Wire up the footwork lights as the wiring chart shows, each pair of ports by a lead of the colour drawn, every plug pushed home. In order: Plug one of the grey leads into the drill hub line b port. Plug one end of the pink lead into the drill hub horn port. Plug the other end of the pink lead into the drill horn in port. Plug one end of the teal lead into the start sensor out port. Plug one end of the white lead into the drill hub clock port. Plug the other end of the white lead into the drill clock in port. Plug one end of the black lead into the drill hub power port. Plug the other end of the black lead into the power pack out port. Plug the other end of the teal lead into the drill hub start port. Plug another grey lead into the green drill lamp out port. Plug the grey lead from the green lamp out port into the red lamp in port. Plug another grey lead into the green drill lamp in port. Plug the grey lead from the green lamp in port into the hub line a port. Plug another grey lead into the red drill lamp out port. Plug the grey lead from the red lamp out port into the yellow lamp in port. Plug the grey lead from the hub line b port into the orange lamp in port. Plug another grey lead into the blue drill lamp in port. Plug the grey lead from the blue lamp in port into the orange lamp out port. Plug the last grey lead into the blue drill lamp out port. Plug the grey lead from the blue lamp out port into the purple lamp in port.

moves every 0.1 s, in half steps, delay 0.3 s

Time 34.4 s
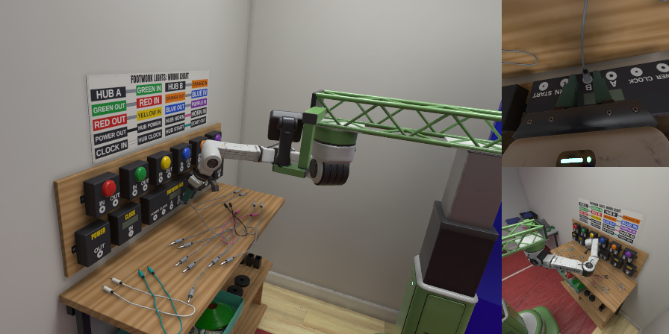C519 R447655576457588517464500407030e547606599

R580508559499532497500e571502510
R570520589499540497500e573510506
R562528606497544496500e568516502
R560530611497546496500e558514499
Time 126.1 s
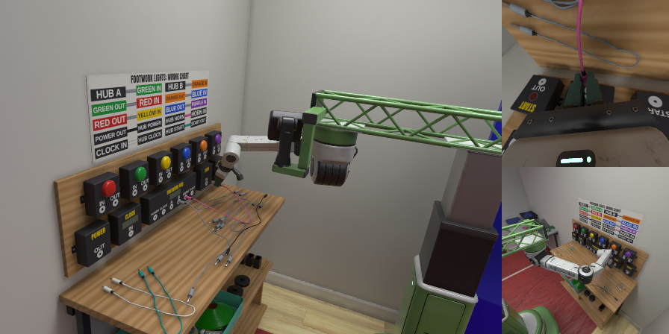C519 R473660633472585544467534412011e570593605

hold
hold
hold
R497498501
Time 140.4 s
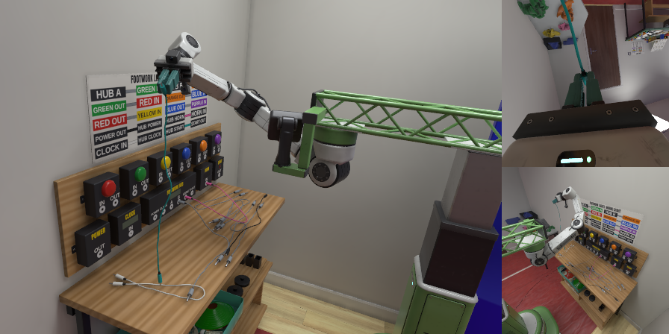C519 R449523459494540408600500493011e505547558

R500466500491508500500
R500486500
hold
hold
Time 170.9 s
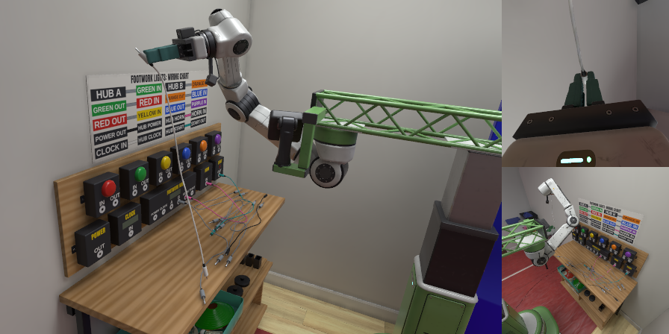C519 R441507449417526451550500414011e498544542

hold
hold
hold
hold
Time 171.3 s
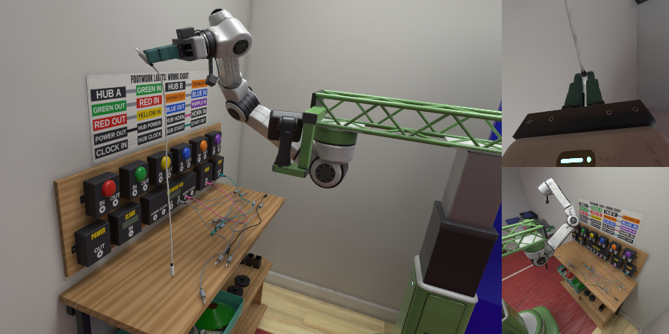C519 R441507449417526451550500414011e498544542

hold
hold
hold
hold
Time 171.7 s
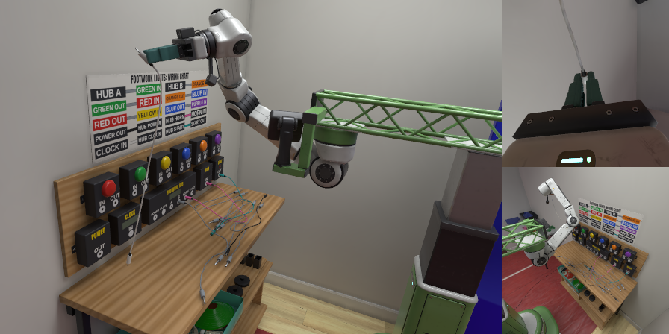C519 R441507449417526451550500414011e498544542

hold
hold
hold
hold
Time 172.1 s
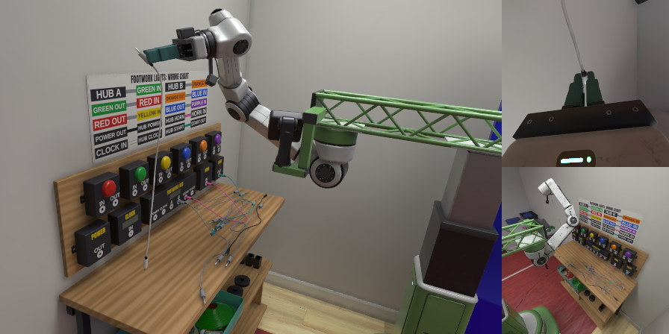C519 R441507449417526451550500414011e498544542

hold
hold
hold
hold
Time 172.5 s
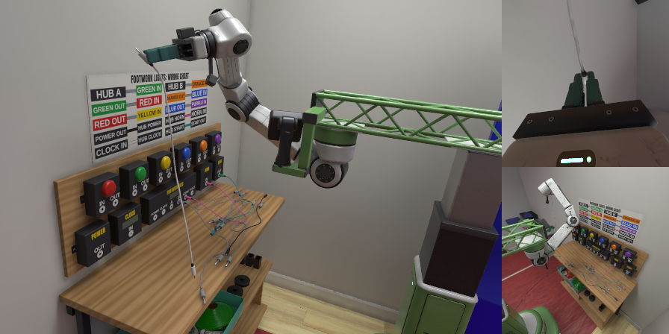C519 R441507449417526451550500414011e498544542

R498500499500502500500
R496502500500504500500
R493504501500508500500
R488506501500510500500
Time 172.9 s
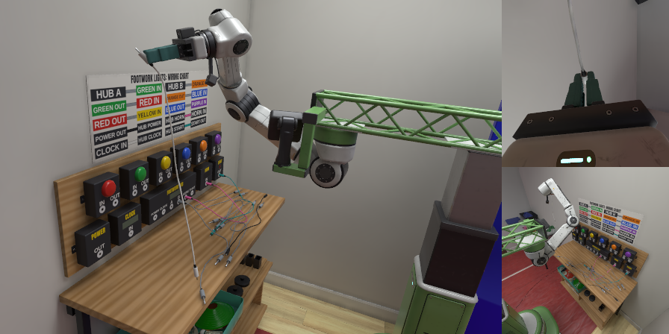C519 R441507449417526451550500414011e498544542

R487508500502510501500
R487508500500512500500
R488508501500512500500e495498487
R489508499500512500500e491504482
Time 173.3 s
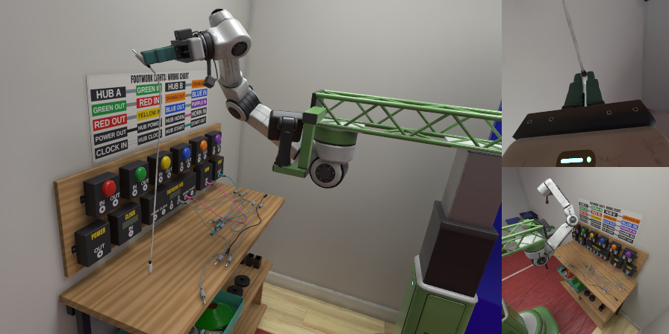C519 R439508449414526456545500411011e498543541

R487510500500512500500e489508481
R487510500500512500500e492506480
R487508500500512500500e496500485
R487508500500512500500e498496486
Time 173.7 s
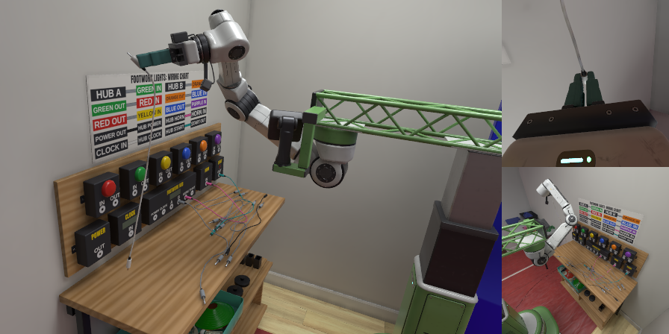C519 R436510449410526464538500407011e497542538

R487508500500512500500e496498485
R486510502500512500500e493502481
R488512501500512500500e489510481
R490516502500512500500e488514483
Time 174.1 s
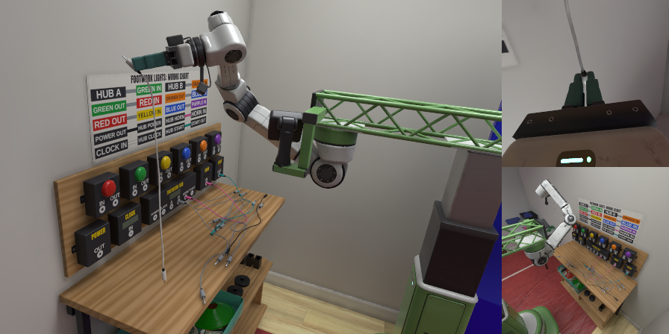C519 R434512449408526471530500404011e496543535

R493534505500510500500e489520499
R497556510500506500500e490528515
R502578519501504498500e490540531
R504598524501506494500e489550537
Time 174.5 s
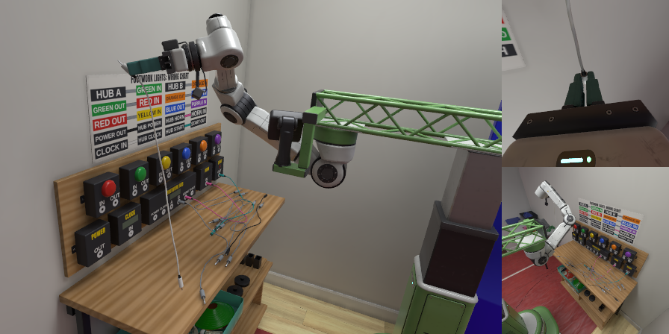C519 R431515450406526479521500402011e494544531

R505610540502512486500e497536539
R504616555503518475500e503524539
R505622571504526464500e502524532
R506628580503530457500e500528527
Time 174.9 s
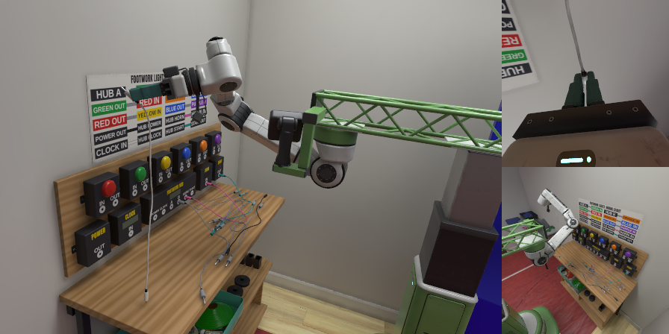C519 R431530453405527482518500402011e492552537

R506628583499532455500e507516532
R508626584498534454500e514504536
R511626583495534455500e517498537
R511626583492534456500e518502540
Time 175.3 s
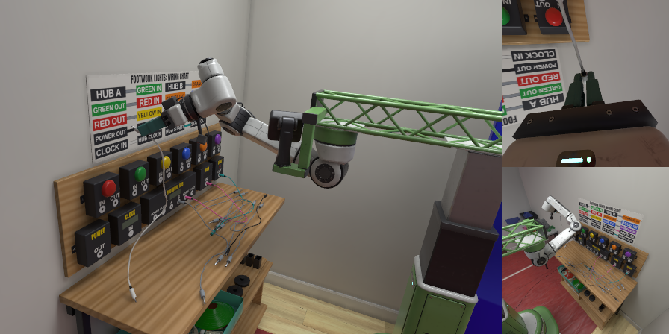C519 R432555467412548499501500400011e493558544

R514620582491530460500e517516544
R519618580490524466500e521524552
R525610581493518477500e529534565
R533602583495510487500
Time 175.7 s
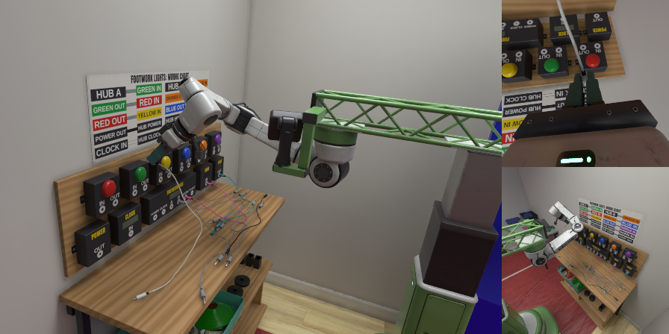C519 R434582484433573515477500403011e496559552

R539596581
R542594583499502497500
R543592581
R542592583
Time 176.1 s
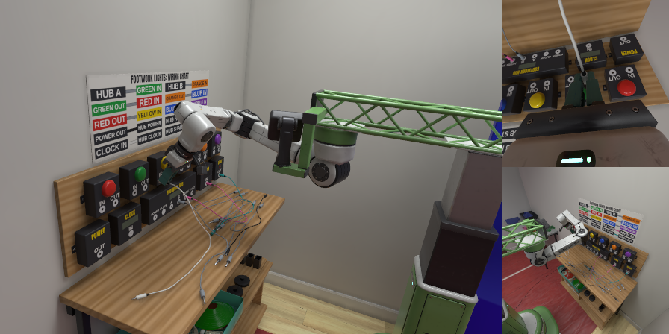C519 R440608504450585519464500407011e501566565

R542592583e571564570
R542592583
R539592581499500497500
R531590579
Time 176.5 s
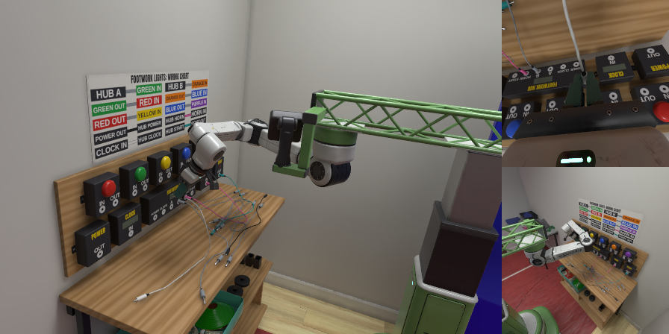C519 R447625519451585520463500407011e513577581

R501580572
R470568563
R436556554e501536498
R419544543e478534485
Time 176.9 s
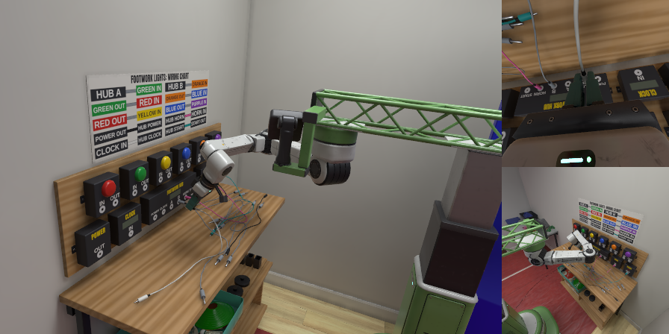C519 R455647538452585519463500407011e529589593

R423532531
R440522522
R462512515
R478504505
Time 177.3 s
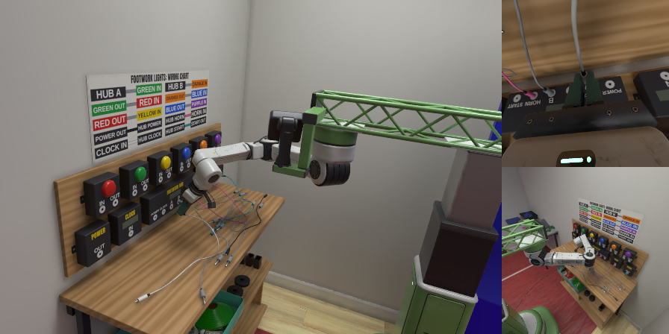C519 R444658547452586519463500407011e531597593

R490500502
hold
hold
hold
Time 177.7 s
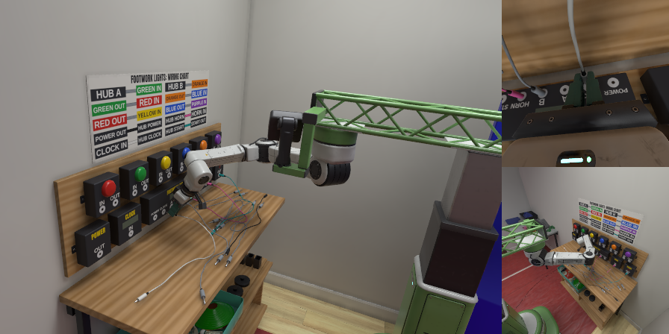C519 R435661551452586519463500407011e527599591

R497498501
R495498502
R489498504501498503500
R488500506
R487500505
R487500505
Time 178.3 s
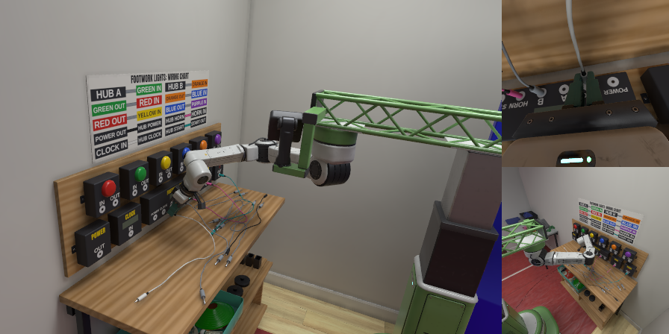C519 R434661551452586519463500407011e526599591

R484498506
R479498507
R479498507
R479498507
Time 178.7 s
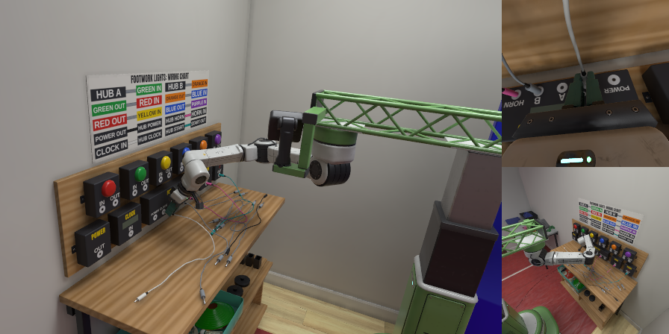C519 R431661552451585519464500407011e526599590

R481498507
hold
hold
R492498503502500505519
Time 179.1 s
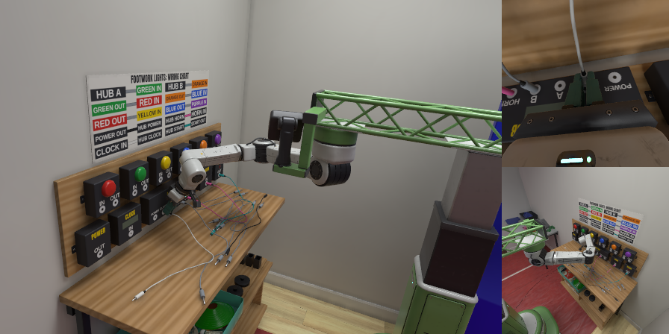C519 R429661553452586519464500407011e524598589

R497498501
R498498499
hold
hold
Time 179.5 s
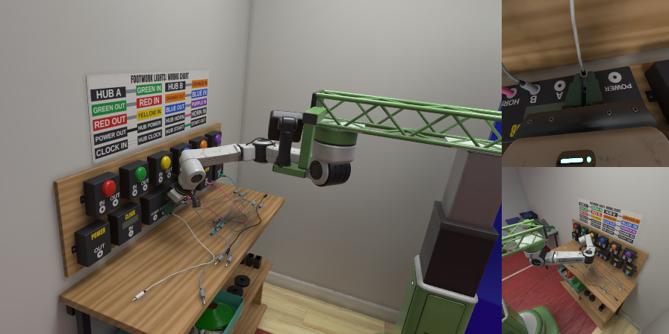C519 R429661553452586519464500407011e524598589

hold
hold
hold
hold
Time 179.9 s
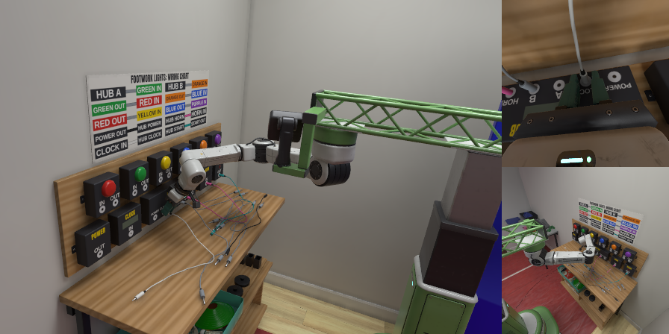C519 R428661553451585519464500407030e524598589

R507492499
R516484494
R533470487
R550462480e522484515
R569458471
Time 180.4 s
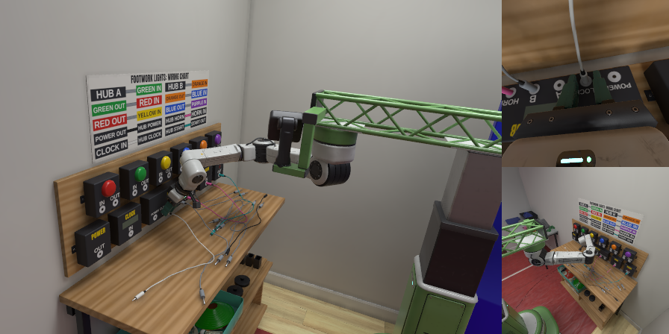C519 R429661553451585519464500407030e524598589

R581464461499498497500
R572474444499490497500
R550488424499480497500
R517506401499470497500e466510479
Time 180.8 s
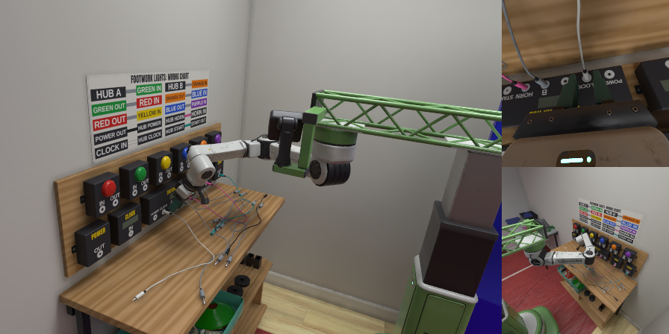C519 R437655550450585519464500407030e529595593

R490518387500460496503e444520464
R472526378499454493500
R468526378498452495500
R467526375500452496500
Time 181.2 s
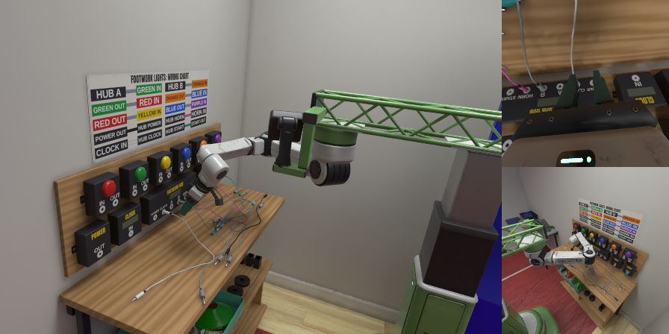C519 R449651534450585512476500403030e528592592

R469526376500452496500e433522436
R469528376500454496500
R468528378500454496500
R469526376502452496500
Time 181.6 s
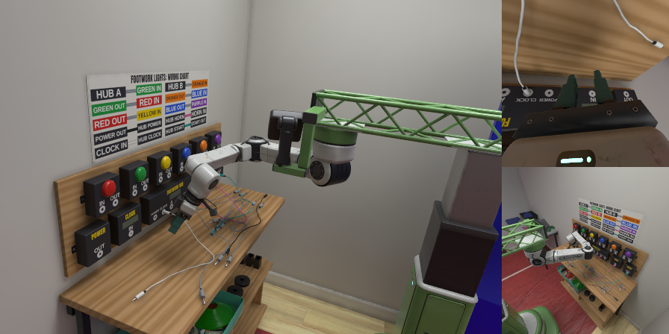C519 R443656508452588496510500400033e514595581

R470526379502452496503
R473526385502456496500e452524415
R475522395501460498500e460526416
R481516420501468498500
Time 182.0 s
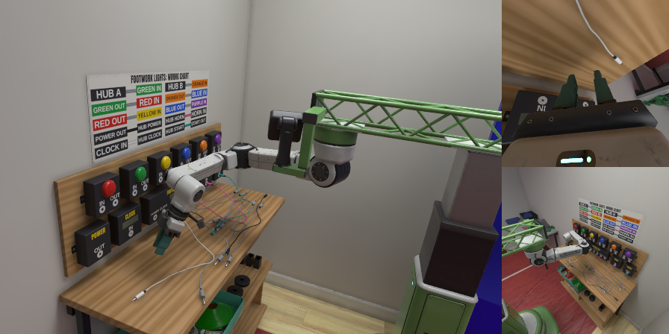C519 R436662482459589481543500410033e500599565

R487510449501480498500
R493506477500490500500
hold
hold
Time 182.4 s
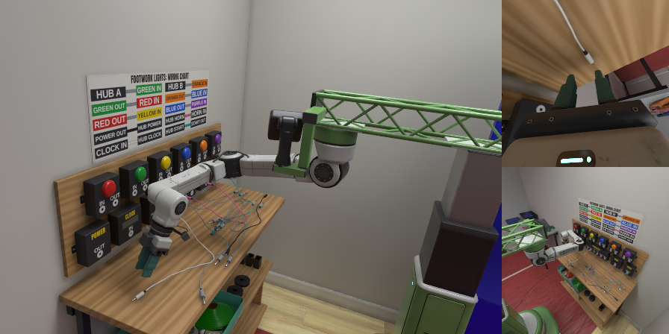C519 R431667461468591472567500426036e491603548

hold
hold
R500512500
R500528500
R500548500
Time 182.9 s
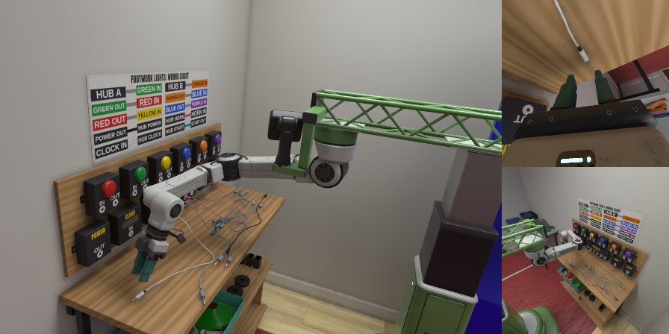C519 R431668458470591470570500429036e490604545

R499558502500498500500
R499558502
R499546502500500500464
R500530500
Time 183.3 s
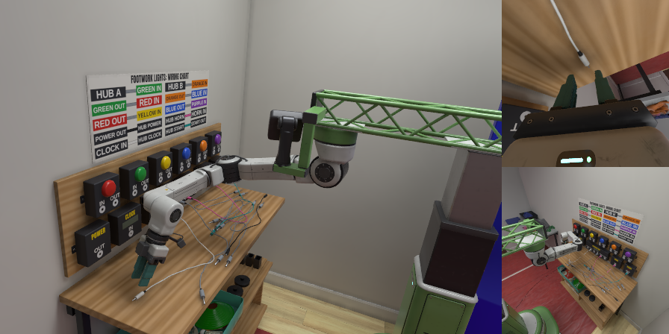C519 R430673458470591470570500429036e491607545

R500516500
hold
hold
hold
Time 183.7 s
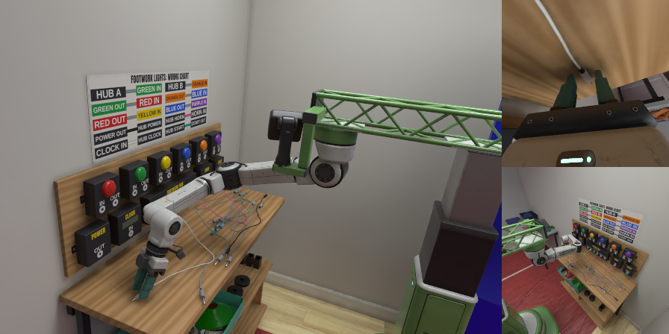C519 R430683458470591470571500429036e492612543

hold
hold
hold
R500484500
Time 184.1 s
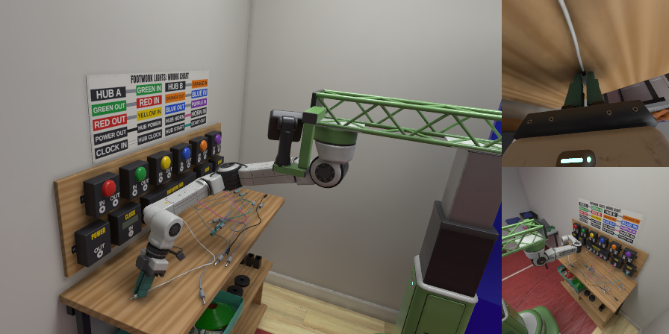C519 R430684458470591470570500429012e492613543

R500466500
R500438500
R499416502e494460513
R501402503500502500500
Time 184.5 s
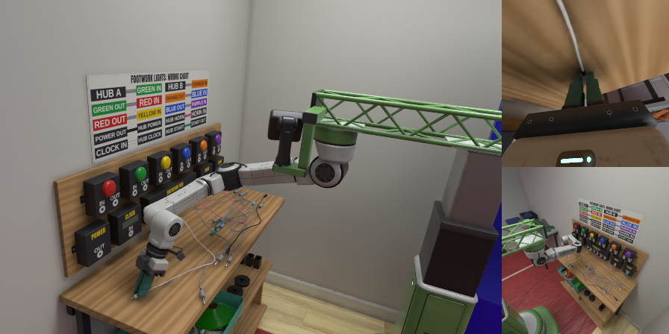C519 R430684458470591470570500429011e492612543

R504402506500506500500
R508416526500524500500
R513438551500546500500
R521462581500572500500
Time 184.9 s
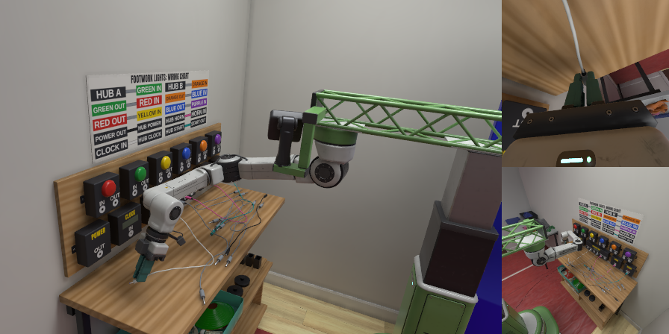C519 R430667458470591470570500429011e490604546

R528478602500590500500e521468548
R531488615500600500500e523482544
R528494618501600498500e517486533
R502504606501584498500
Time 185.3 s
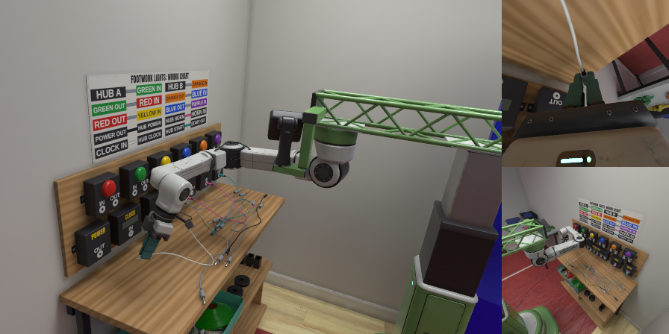C519 R433654468462590481545500411011e492593553

R473516589503562499500
R440526569502536501500
R420538550500514500500
R421536535
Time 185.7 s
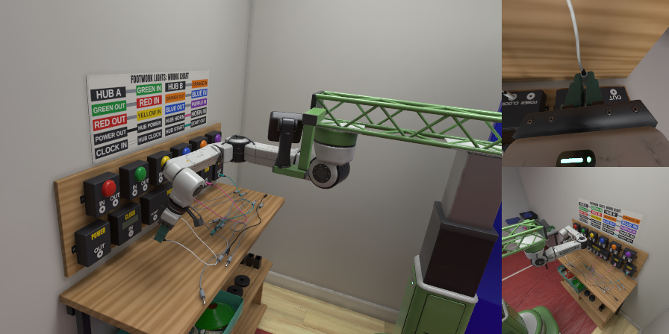C519 R438652489458590506485500401011e496590561

R437526525
R460516514
R477508507
R490502502
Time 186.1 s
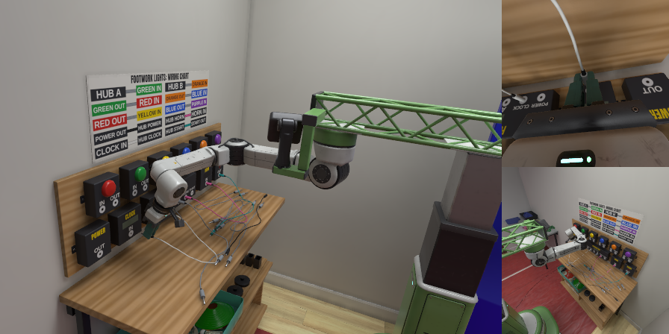C519 R423659503461591516463500407011e495593559

hold
hold
R497498501
R493500501
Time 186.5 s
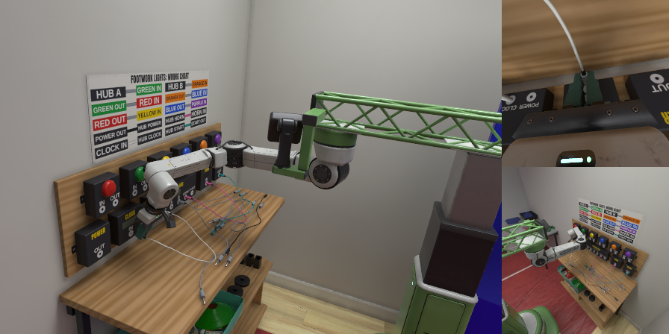C519 R417661505460591515464500407011e494595557

R490500502
R488500503
R486498506
R486498506
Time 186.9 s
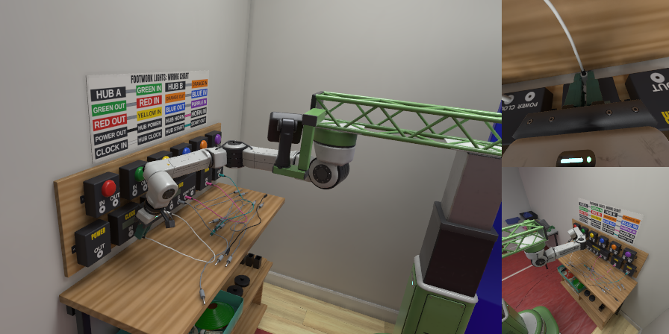C519 R416661505460591515464500407011e494595557

R483498507
R479498507
R476498508
R478498509
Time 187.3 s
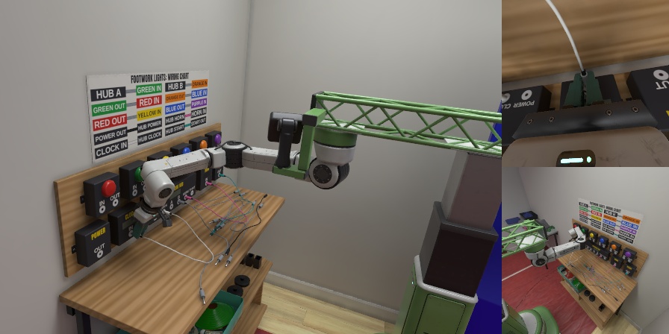C519 R413661506461591515464500407011e494595556

R481498507
R487498505
hold
hold
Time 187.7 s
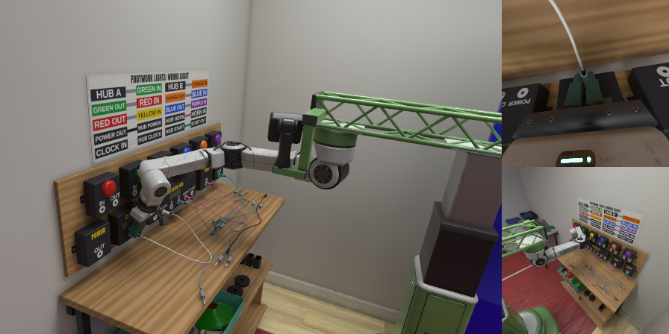C519 R411661507462591515464500407011e493595554

R492498503502500505519
R497498501
R498498499
hold
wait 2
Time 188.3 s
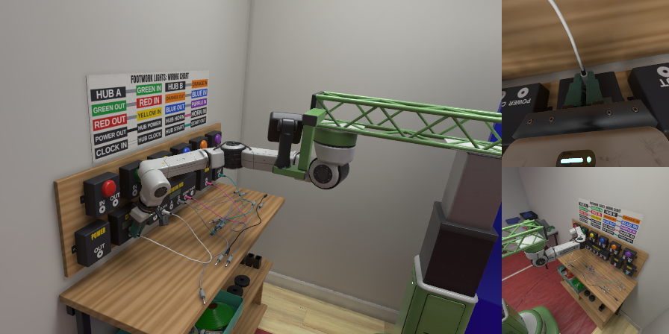C519 R411662507462591516464501407011e493595554

hold
hold
hold
R507490499
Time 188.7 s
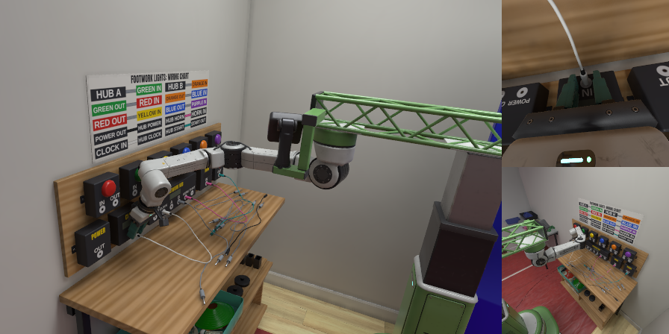C519 R411661507461591516464500407030e493595555

R516480494
R533466487
R554460480
R579456474500502500500
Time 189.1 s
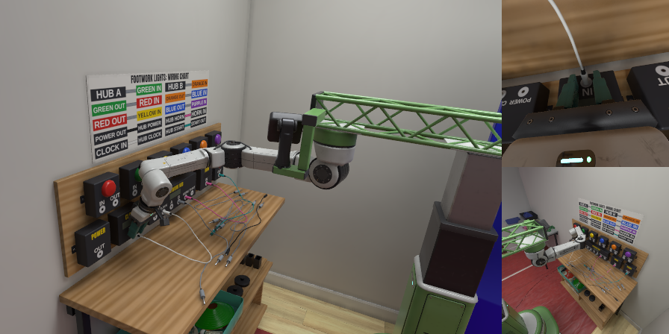C519 R412660507460590516464500407030e493595555

R594462476500504500500e517478533
R597472502500510500500
R594486536499516497500
R584500574499524497500
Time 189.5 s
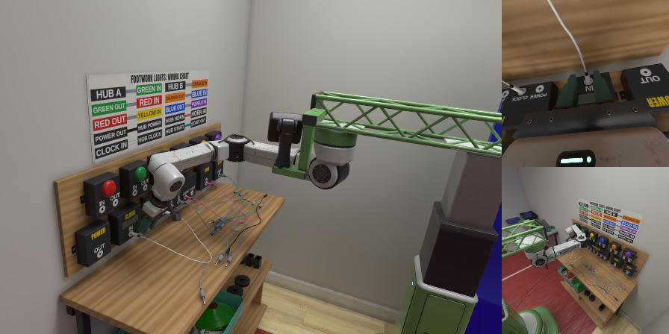C519 R422653503460590516464500407030e495589559

R577510602501530498500
R572514617501532498500e573506580
R571512619501532498500
R572512617498532499500
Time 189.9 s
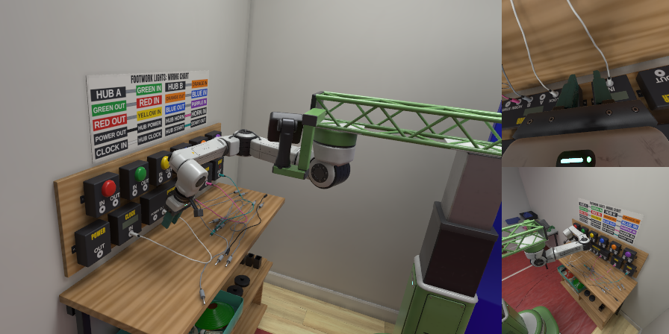C519 R441649510462590519454500411030e503586570

R572512617500532500500
R572514617500532500500e596506564
R570514616501532498500e597508556
R571512614501532498500
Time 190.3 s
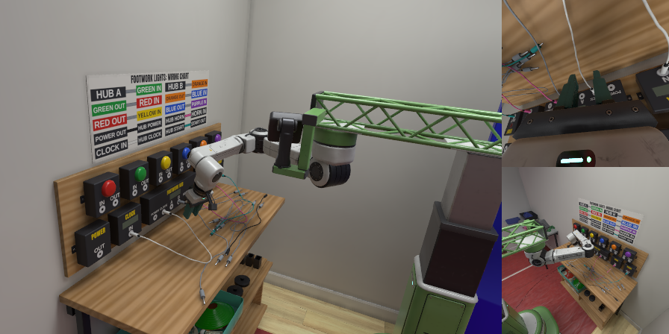C519 R456652534467590527435500424030e519587586

R571512614500532500500
R573512615500532500500
R573512615501532498500e604502528
R571512614501532498500e601504520
